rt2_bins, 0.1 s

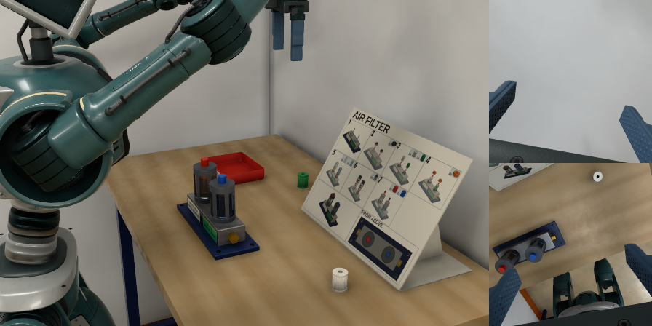R 479 -27 477, 0 0 -100, 0 -100 0, 110. L 499 401 578, 97 -17 16, 17 3 -99, 110. Base. Camera 156 -1096 674, 20 91 -36, 98 -22 -1

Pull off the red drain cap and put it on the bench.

0 128 128 128 128 128 128 0 124 113 130 151 108 116 0 128 128 128
